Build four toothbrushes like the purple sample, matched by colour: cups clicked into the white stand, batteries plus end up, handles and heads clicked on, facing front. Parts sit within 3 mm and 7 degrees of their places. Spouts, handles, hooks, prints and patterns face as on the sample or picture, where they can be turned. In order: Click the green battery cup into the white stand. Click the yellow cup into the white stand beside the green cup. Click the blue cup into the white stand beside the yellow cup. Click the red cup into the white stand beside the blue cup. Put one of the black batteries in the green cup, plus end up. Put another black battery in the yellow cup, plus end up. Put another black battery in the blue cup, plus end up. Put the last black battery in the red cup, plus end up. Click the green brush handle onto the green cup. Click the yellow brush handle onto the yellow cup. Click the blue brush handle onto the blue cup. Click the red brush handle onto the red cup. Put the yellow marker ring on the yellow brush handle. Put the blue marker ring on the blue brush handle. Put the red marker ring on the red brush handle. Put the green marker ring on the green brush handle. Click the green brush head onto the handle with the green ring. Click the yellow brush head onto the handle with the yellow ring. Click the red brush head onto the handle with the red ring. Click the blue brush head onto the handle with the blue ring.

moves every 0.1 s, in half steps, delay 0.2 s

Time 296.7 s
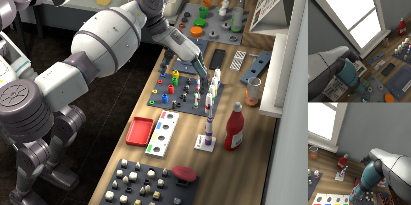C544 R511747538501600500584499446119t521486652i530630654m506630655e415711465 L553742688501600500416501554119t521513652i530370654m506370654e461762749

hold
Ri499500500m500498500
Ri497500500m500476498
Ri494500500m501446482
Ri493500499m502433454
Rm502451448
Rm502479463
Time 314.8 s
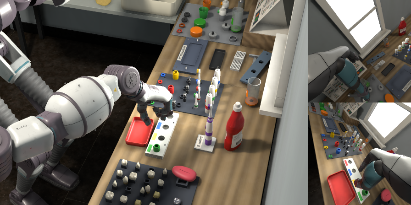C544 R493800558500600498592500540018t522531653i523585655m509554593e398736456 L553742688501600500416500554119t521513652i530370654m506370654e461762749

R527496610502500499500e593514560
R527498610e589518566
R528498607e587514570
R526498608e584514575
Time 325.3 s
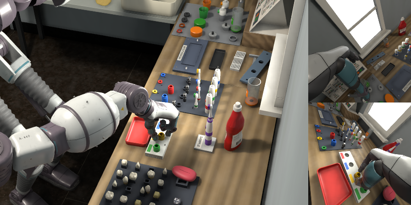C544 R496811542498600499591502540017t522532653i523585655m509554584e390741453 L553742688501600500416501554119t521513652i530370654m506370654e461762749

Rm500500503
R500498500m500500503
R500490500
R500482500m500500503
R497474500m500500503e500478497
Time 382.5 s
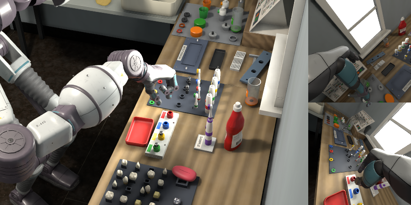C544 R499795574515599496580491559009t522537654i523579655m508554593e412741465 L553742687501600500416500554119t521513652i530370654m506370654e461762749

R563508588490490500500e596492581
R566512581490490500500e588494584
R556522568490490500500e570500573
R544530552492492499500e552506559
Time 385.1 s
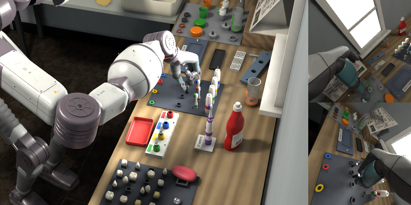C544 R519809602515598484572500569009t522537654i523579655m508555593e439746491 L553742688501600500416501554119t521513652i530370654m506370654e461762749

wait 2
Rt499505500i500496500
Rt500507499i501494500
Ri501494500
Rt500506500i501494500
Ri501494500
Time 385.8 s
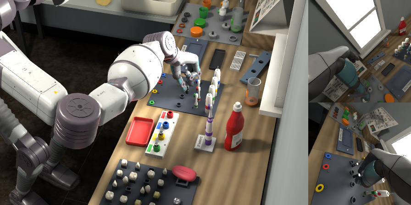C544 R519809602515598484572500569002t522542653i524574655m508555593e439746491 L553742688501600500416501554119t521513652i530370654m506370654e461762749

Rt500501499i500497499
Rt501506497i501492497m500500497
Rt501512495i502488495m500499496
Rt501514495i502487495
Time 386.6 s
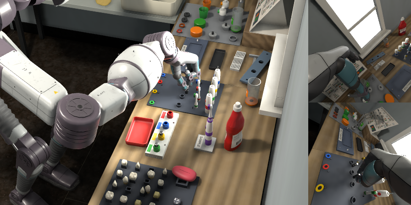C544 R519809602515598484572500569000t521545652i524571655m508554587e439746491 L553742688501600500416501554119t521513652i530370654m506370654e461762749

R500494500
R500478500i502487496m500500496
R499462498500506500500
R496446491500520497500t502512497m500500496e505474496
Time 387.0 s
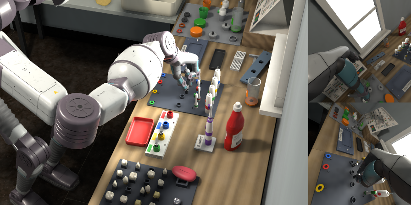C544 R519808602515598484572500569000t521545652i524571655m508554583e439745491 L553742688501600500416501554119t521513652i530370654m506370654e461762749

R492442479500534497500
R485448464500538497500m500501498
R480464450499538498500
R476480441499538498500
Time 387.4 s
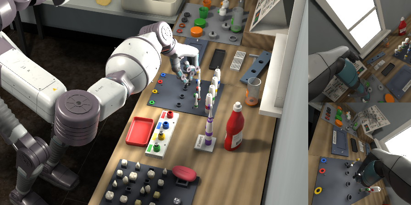C544 R517797598513598482584498553000t521545653i524571655m508555579e439741489 L553742688501600500416501554119t521513652i530370654m506370654e461762749

R474490439499538498500e477500472
R475496436500538497500e475500474
R475496436498538497500e476502475
R473500438499538498500e476506478
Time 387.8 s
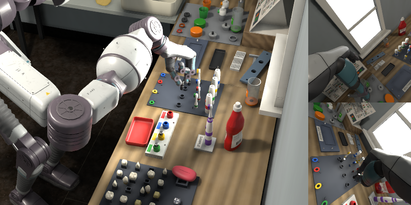C544 R512794587510598480595497532000t521545653i524571655m508555579e433741483 L553742687501600500416501554119t521513652i530370654m506370654e461762749

R473498438499538498500e477506480
R475498436499538498500e477504480
R473500438499538498500e478506481
R473502438499538498500e478508481
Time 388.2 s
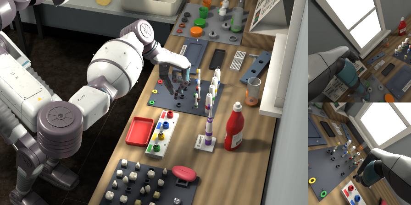C544 R506793572506598479600495502000t521545653i524571655m508555579e428743478 L553742688501600500416501554119t521513652i530370654m506370654e461762749

R474510439499538498500e479512486
R477520442497538500500
R481530454497532500500
R490534473497522500500
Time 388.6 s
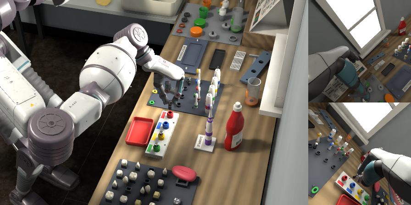C544 R501795560501598478597493475000t521545653i524571655m508555579e423745474 L553742687501600500416501554119t521513652i530370654m506370654e461762749

R494530489497514500500
hold
R500504500500502500500
hold
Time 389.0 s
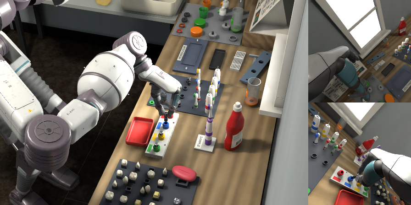C544 R499800556499597477593492464000t521545653i524571655m508555579e422750475 L553742688501600500416501554119t521513652i530370654m506370654e460762749

R500502500
hold
hold
hold
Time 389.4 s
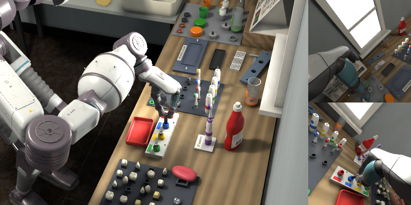C544 R499800556499597477593492464000t521545653i524571655m508555579e422750475 L553742688501600500416501554119t521513652i530370654m506370654e460762749

hold
R498504501499500498500
R498506501498500497500
R498510501
R500510500t503513496m500501500
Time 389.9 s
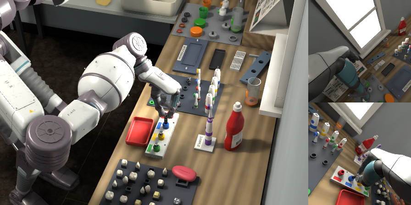C544 R499801556500597477593491464000t521545653i524571655m508555579e422750475 L553742688501600500416501554119t521513652i530370654m506370654e460762749

R500512500e502500499
R500512500
R500512500
R500510500
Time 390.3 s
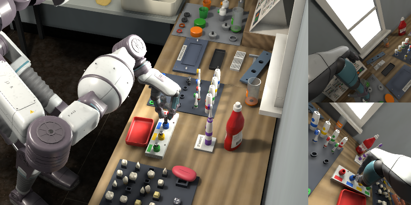C544 R499804556500597476593491464000t522545653i524571655m508556579e422751475 L553742688501600500416501554119t521513652i530370654m506370654e461762749

R500510500
R500510500
R500512500
R500512500
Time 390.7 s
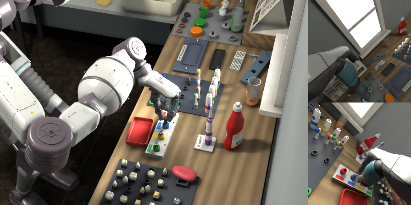C544 R499805556500597476593491464000t522545653i524571655m508556579e422752475 L553742688501600500416501554119t521513652i530370654m506370654e461762749

R500512500
R500510500
R500510500
R500510500
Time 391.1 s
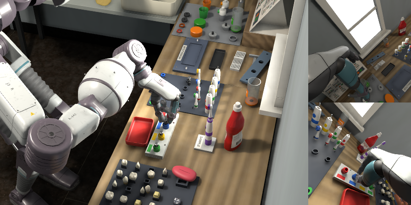C544 R499808556500597476593491464000t522545653i524571655m508556579e421753475 L553742688501600500416501554119t521513652i530370654m506370654e461762749

hold
hold
R500500500
hold
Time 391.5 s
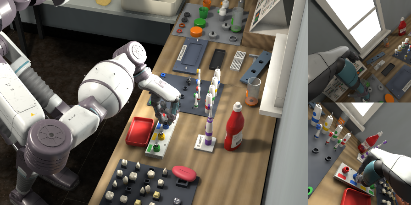C544 R499809556500597476593491464000t522545653i524571655m508556579e421754475 L553742688501600500416501554119t521513652i530370654m506370654e461762749

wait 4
Rt501508498i501492498
Rt500501500i500499500
Rt500499500i500501500
hold
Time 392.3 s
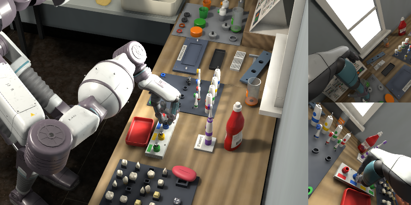C544 R499809556500597476593491464000t522545653i524571655m508556579e421754475 L553742688501600500416501554119t521513652i530370654m506370654e461762749

R500502500t500499500
Ri500501500
Rt500496500i499504500
Rt500493500i499507499m500501504
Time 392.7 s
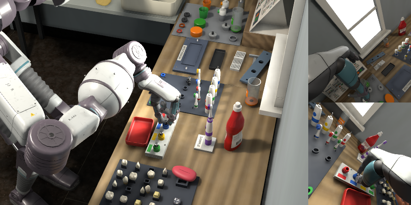C544 R499809556501597476593491464001t521543653i524573655m508556579e421754475 L553742688501600500416501554119t521513652i530370654m506370654e461762749

Rt500492500m500498508
Rt500497500m500496508
R500498500i500501500m500499507
R500496500m500502504
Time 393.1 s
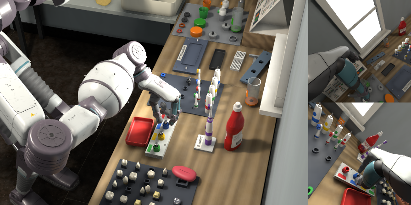C544 R499809556500597476593491464010t521536653i523580654m509553587e421754475 L553742688501600500416501554119t521513652i530370654m506370654e461762749

R500488500t500501500m500502504
R501478502500496500500
R504470509500490500500
R510472527500478503500m500499502
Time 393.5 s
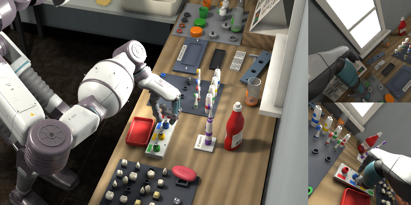C544 R499806557501597476593491466010t521537653i523579654m509555591e421753475 L553742688501600500416501554119t521513652i530370654m506370654e461762749

R514478542500468503500e515474504
R517486550500462503500e515474504
R518490551500462503500e514480505
R518492551501462502500e512484506
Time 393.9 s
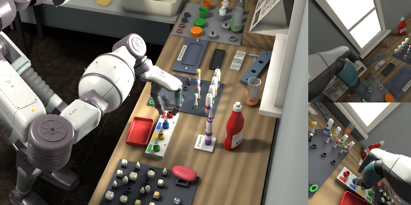C544 R502802564504597476598492484009t521537653i523579654m509554593e424748476 L553742688501600500416501554119t521513652i530370654m506370654e461762749

R518494551501462502500e512486506
R517496550501462502500e512486506
R520496550501462502500e513484508
R518496551501460502500
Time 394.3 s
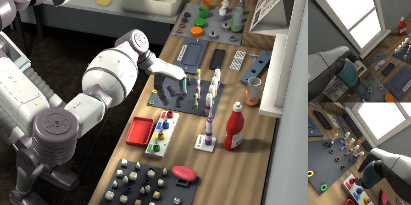C544 R506800575509597477599494514009t521537653i523579654m509554593e427745478 L553742688501600500416501554119t521513652i530370654m506370654e461762749

R518496551501460502500
R519496548500462503500
R519494548500462503500
R520494550501462502500e519480516
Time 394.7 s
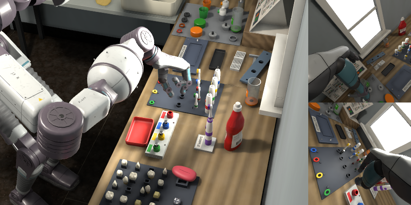C544 R510799586514597479591496541009t521537653i523579654m509554593e431742480 L553742687501600500416501554119t521513652i530370654m506370654e461762749

R518496551502462503500e522480519
R520496550502462503500e522478519
R520494550501462502500
R519494548501462502500
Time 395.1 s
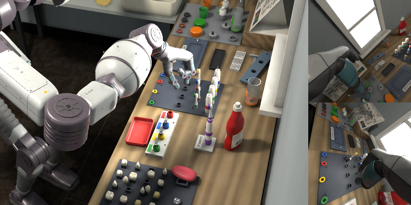C544 R514799595516597483579498561009t521537653i523579654m509554593e435737484 L553742688501600500416501554119t521513652i530370654m506370654e461762749

R517498550500462503500
R519502548500462503500
R519508548501462504500
R518516544501462504500e527488532
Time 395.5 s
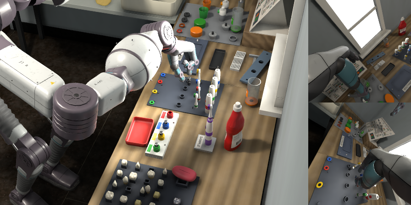C544 R518798606519597486559500581009t521537653i523579654m509554593e441733490 L553742688501600500416501554119t521513652i530370654m506370654e461762749

R515522536501466502500
R510528523501476502500
R504526509501486502500
R501514502
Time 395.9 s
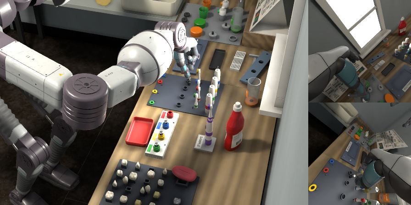C544 R521803614520598491538501593009t521537653i523579654m509554593e446733496 L553742688501600500416501554119t521513652i530370654m506370654e461762749

R500504500
hold
hold
hold
R499502498
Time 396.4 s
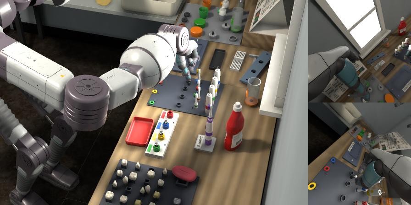C544 R521804614520598492537500593009t521537653i523579654m509554593e446735497 L553742688501600500416501554119t521513652i530370654m506370654e461762749

R497506500
R498510501
R500510500
R500510500
R500510500
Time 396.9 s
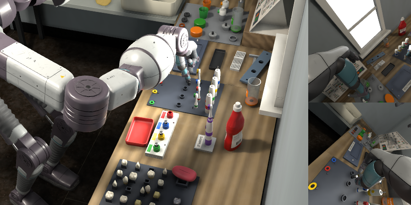C544 R521806614520598492537500593009t521537653i523579654m509554593e446736497 L553742688501600500416501554119t521513652i530370654m506370654e461762749

R500510500
R500510500
R500510500
R500512500
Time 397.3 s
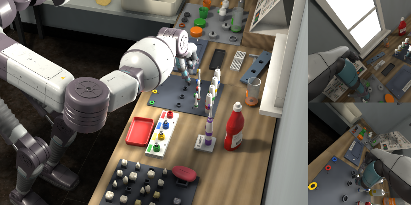C544 R521808614520598492537500593009t521537653i523579654m509554593e445737497 L553742688501600500416501554119t521513652i530370654m506370654e461762749

R500510500
hold
hold
hold
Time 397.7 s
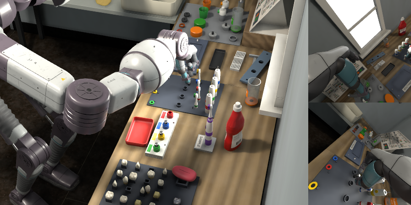C544 R521810614520598492537500593009t521537653i523579654m509554593e445738497 L553742688501600500416501554119t521513652i530370654m506370654e461762749

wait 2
Rt500502500i500499500
Rt500504500i500497500
R502500499t500504500
Rt500504500i500497500
Rt500504500i500497500
Rt500504500i500497500
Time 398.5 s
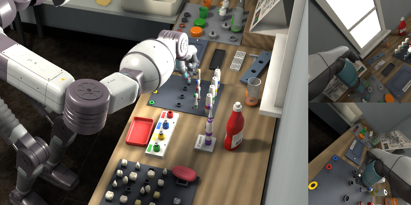C544 R521810614520598492537500593004t521541653i524577654m509554593e445738497 L553742688501600500416501554119t521513652i530370654m506370654e461762749

Rt500504500i500496500
Rt500504500
Rt500501500i500499500
Rt501506498i501494498m500500498
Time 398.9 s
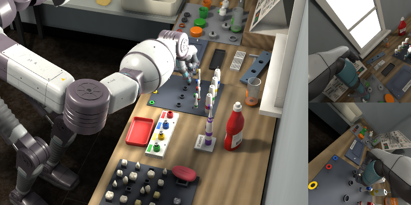C544 R521810614520598492537500593000t521545653i524574655m509554593e445738497 L553742688501600500416501554119t521513652i530370654m506370654e461762749

Rt501511496i502489496m500499496
Rt501513495i502488495
Rt501513496i502487496m500500496
Rm500500496
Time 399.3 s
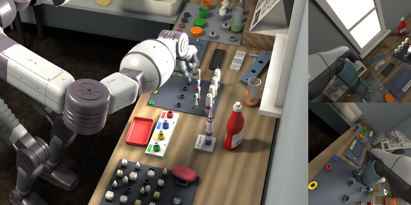C544 R521810614520598492537500593000t521546652i524573654m509553589e445738497 L553742688501600500416501554119t521513652i530370654m506370654e461762749

Rm500500496
Rm500500496
hold
R500494500m500500496
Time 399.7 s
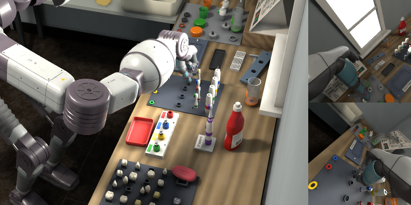C544 R521810614520598492537500593000t521546653i524572655m509554585e445738497 L553742688501600500416501554119t521513652i530370654m506370654e461762749

R500480500e502482499
R496466488500502500500t502513496m500500497e495474486
R483460460502506499500m500501498e476476461
R471464432502512499500e455478434
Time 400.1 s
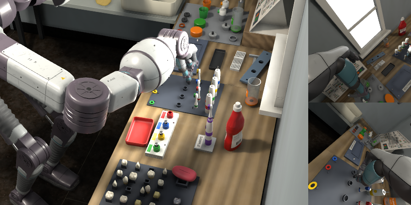C544 R520805612520598492538500593000t521546653i524572655m509554581e445735496 L553742688501600500416501554119t521513652i530370654m506370654e461762749

R464468409503514498500m500502498e440480420
R461474402504516499500e430484417
R460476400503516500500
R460478400503514500500
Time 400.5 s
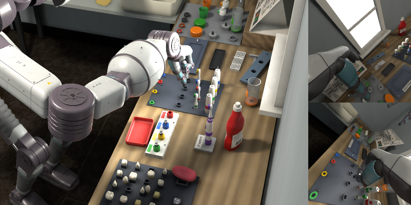C544 R513799594520598492547497588000t521546653i524572655m509556579e433732481 L553742687501600500416501554119t521513652i530370654m506370654e461762749

R460482403503514500500
R463490408503514500500e422490439
R468504421501512502500
R477516442500510500500
